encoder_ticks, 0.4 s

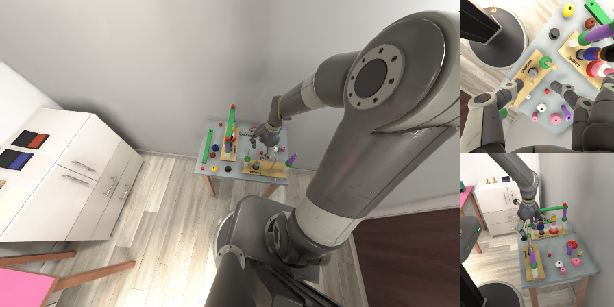R joints -14 15 4 129 0 47 -51, 408 157 198, -12 13 -98, 68 74 1, 54, tips 0 -40 176, 30 125 157, 0 37 178, -30 124 158. Torso joints 769. Camera 2 176 870, 46 15 -88, 31 -95 0
1890,2222,2096,3519,2048,2584,1463,54,0,-40,176,30,125,157,0,37,178,-30,124,158,769

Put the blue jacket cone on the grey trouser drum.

1796,2189,2117,3428,1954,2693,1619,54,0,-40,176,30,124,157,0,37,178,-30,125,157,769
